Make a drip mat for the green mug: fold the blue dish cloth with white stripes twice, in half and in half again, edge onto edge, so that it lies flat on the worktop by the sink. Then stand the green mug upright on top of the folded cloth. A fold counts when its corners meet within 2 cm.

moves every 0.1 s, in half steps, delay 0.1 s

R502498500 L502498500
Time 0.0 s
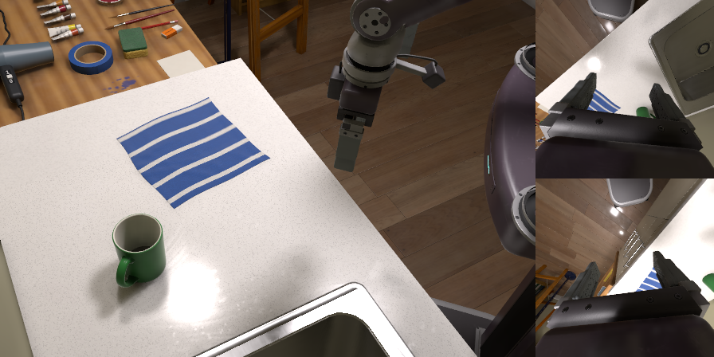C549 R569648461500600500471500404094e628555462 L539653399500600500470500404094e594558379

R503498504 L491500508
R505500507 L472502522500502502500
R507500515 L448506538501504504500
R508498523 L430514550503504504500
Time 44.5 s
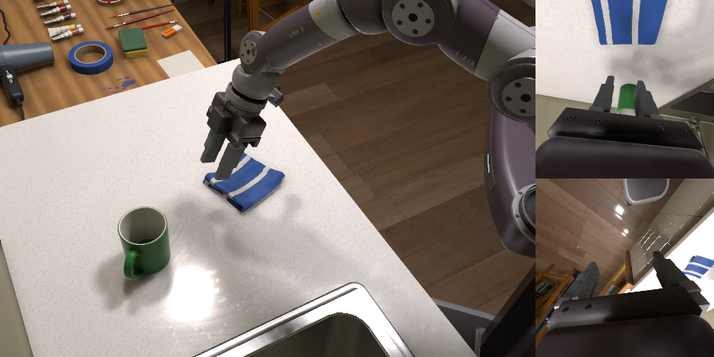C549 R582647495500600500471500404094e634554466 L485689417465591476556500417031e554594405

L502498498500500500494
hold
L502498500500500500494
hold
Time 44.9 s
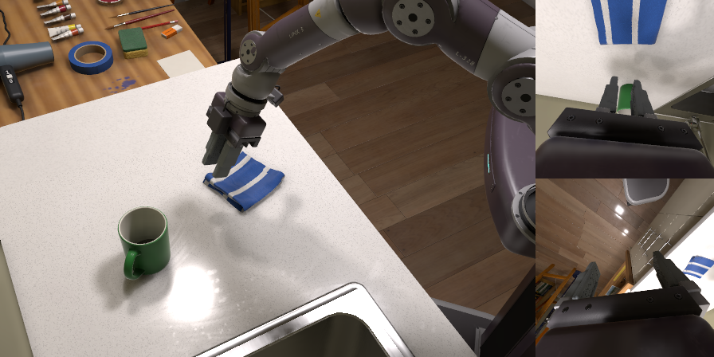C549 R582647495500600500471500404094e634554466 L485689416465591476556500417019e554594405

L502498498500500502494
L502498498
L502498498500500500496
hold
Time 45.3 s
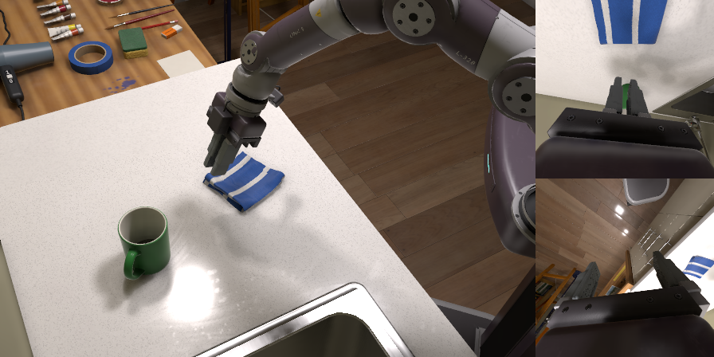C549 R582647495500600500471500404094e634554466 L485689416465590476556500417009e554594404

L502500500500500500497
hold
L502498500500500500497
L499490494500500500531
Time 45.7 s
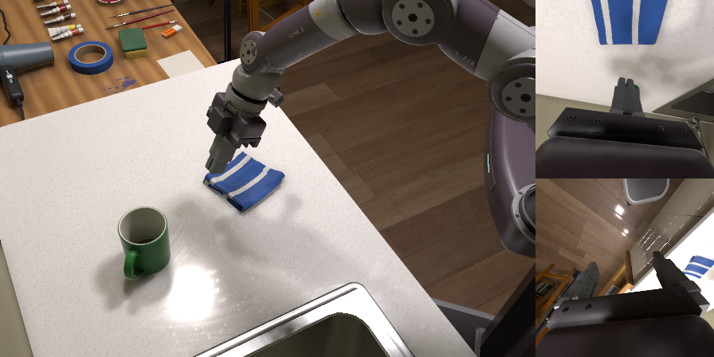C549 R582647495500600500471500404094e634554466 L485690417465590476556500417000e554594405

L491480483
L478472472500500500540
L465466458502500500540
L457466447502500500540
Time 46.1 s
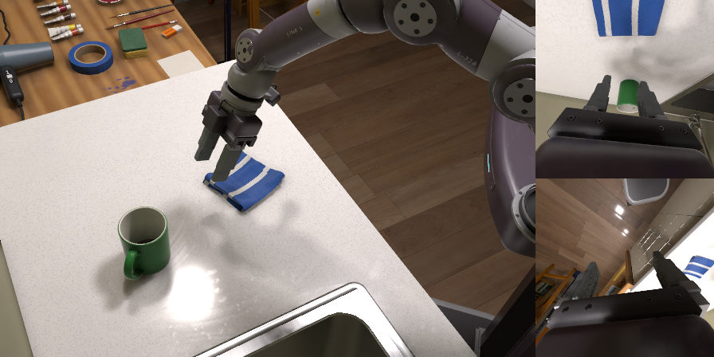C549 R582647495500600500471500404094e634554466 L482685412465591476556500417067e553592401

L454472440500500500521
L452480438
L452490440
L455496447
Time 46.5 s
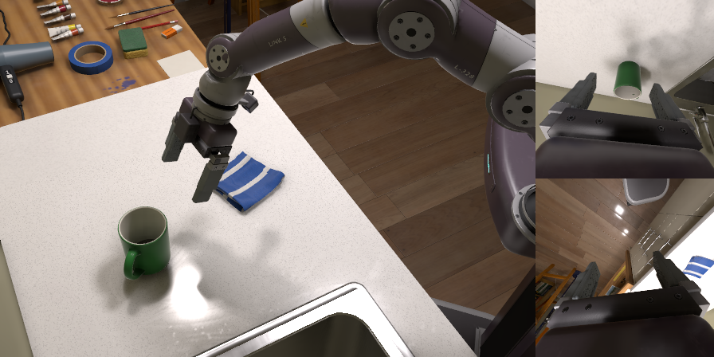C549 R582647495500600500471500404094e634554466 L471680399465591477556500417094e548595393

L465502458
L476506470
L487508484
L497504494
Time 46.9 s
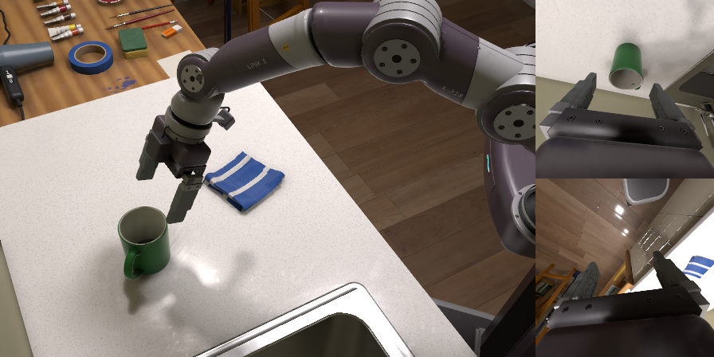C549 R582647495500600500471500404094e634554466 L464681391465591476556500417094e544599390

L500500498
hold
hold
hold
L499510494
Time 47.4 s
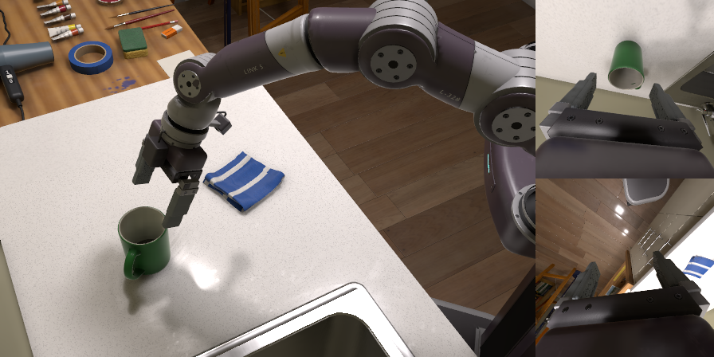C549 R582647495500600500471500404094e634554466 L463682391465591476556500417094e544599389

L494524489
L491534487
L487538486
L485540487
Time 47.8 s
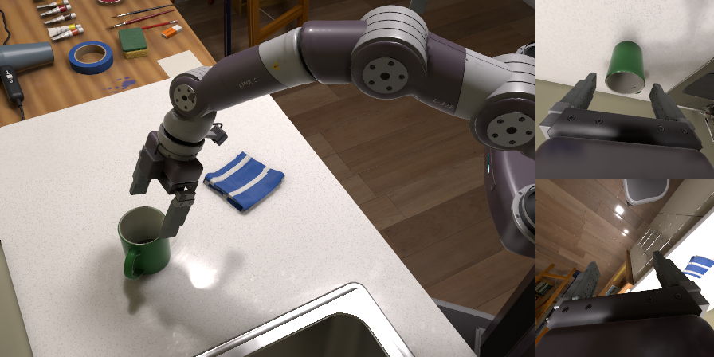C549 R582647495500600500471500404094e634554466 L460690388465591476556500417094e541605389

L486540488
L488540488
L488540488
L488536490
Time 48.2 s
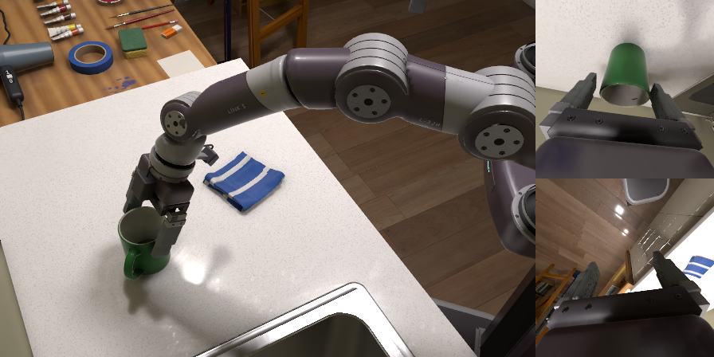C549 R582647495500600500471500404094e634554466 L457698386465591476556500417094e538614387

L488532492
L491522494
L495514495
L500506498
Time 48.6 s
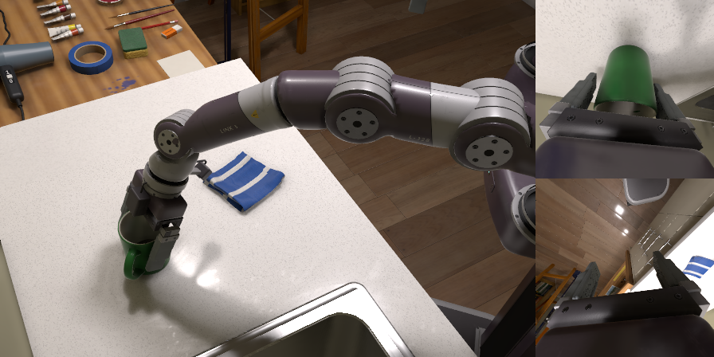C549 R582647495500600500471500404094e634554466 L455704384465591476556500417094e537621387

L502500500
hold
L502496500500500500460
L502498500500500500460
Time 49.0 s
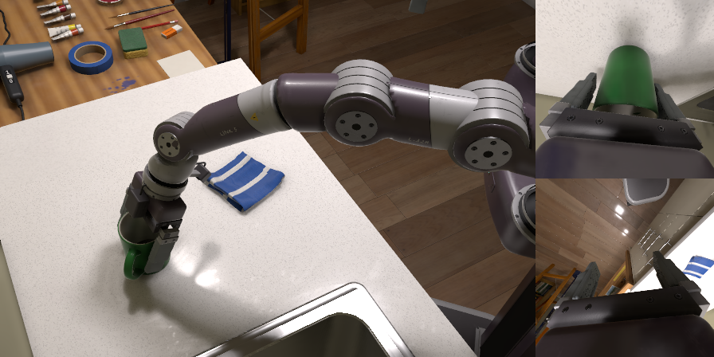C549 R582647495500600500471500404094e634554466 L455704384465591476556500417089e536621387

L502498500500500502460
L502498500500500500490
L502498500500500500490
L502498500500500500490
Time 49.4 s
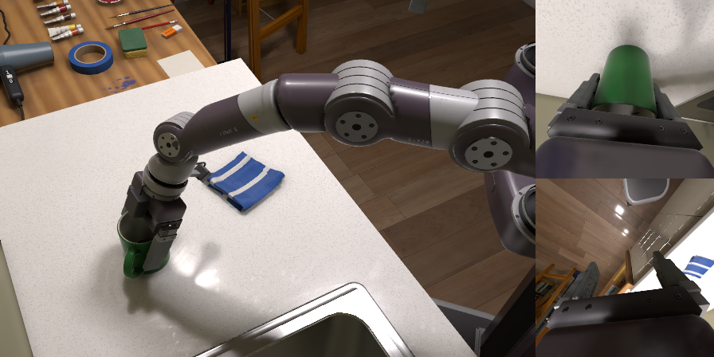C549 R582647495500600500471500404094e634554466 L455704384465591477556500417083e536621387

hold
hold
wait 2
L504490501
L509480506
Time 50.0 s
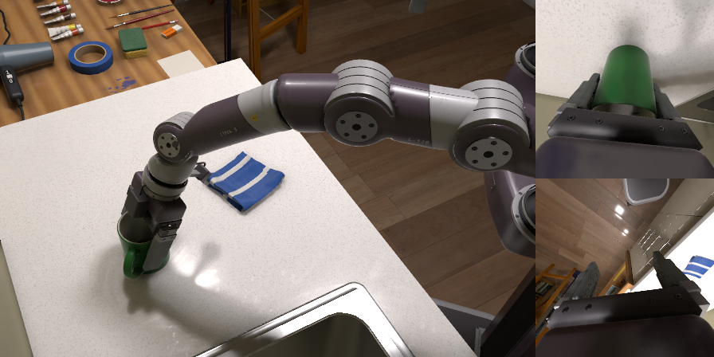C549 R582647495500600500471500404094e634554466 L455704384465591477556500417083e537621387

L520466519
L532462530
L545460546
L556464557
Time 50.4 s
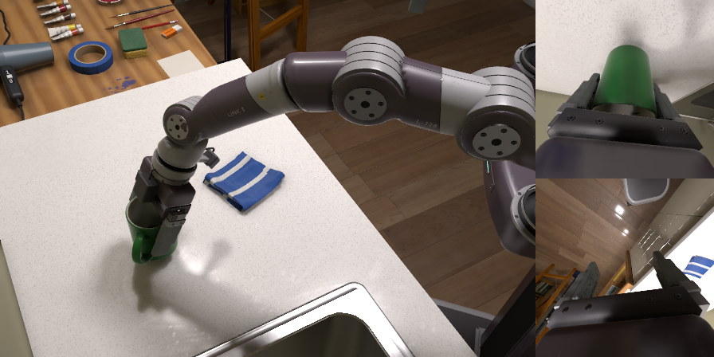C549 R582647495500600500471500404094e634554466 L461698391465591477556500417083e540610390

L560472560
L561480564
L561484564
L563488563
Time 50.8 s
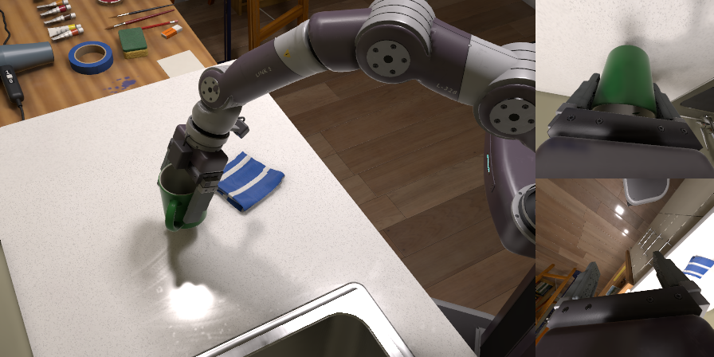C549 R582647495500600500471500404094e634554466 L474693405465591477556500417083e547601398

L561490562
L563494563
L563498563
L558502560
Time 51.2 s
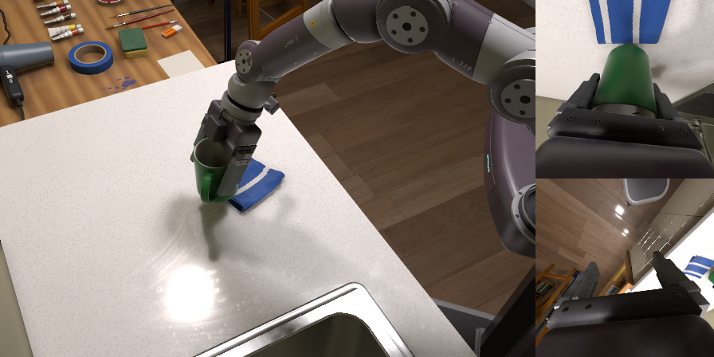C549 R582647495500600500471500404094e634554466 L487692418465591477556500417083e554596406

L551508553
L540512541500500500500
L527514523
L514512510
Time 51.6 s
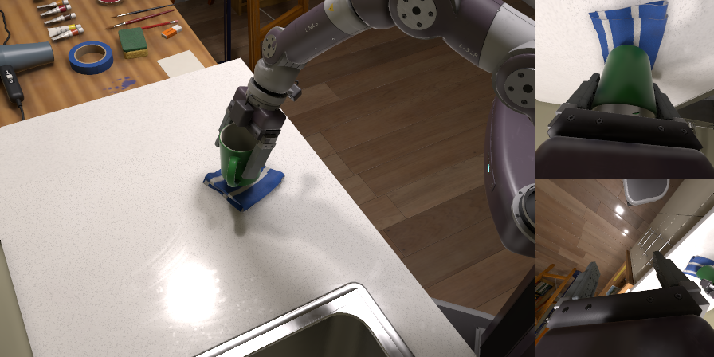C549 R582647495500600500471500404094e634554466 L496696428465591476556500417083e558597412

hold
L502498500
hold
hold
L502506500
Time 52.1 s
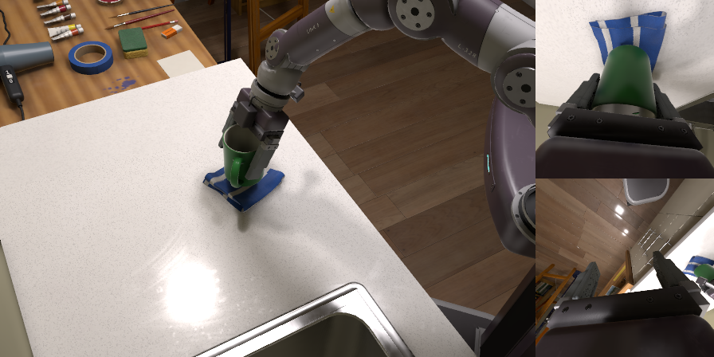C549 R582647495500600500471500404094e634554466 L496697428465591476556500417083e558597412

L502516498
L502524498
L502526498
L502520500
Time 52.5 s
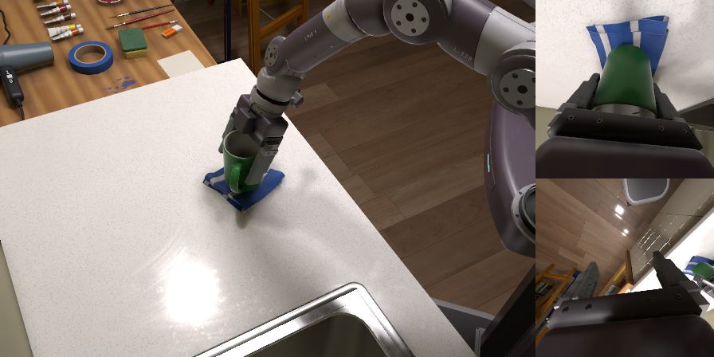C549 R582647495500600500471500404094e634554466 L496702428465591476556500417083e557601413

L504510499
L504504497
hold
hold
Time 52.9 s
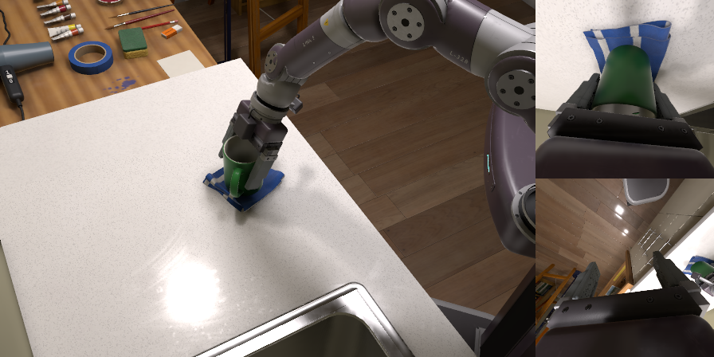C549 R582647495500600500471500404094e634554466 L496704428465591477556500417083e556602413

hold
L502500500500500500511
hold
L502498498
hold
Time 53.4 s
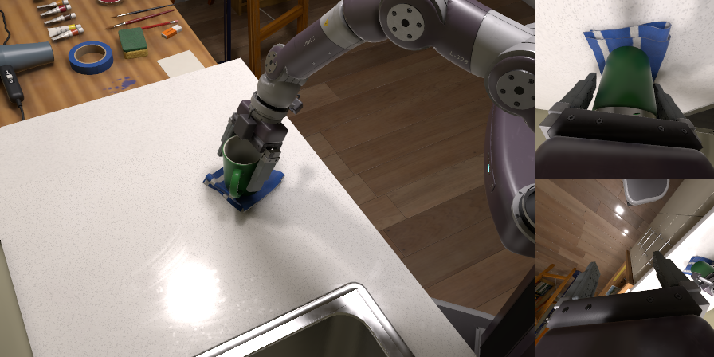C549 R582647495500600500471500404094e634554466 L496704428465591477556500417094e556603413

L506488501
L513470506
L523444512
L530416519
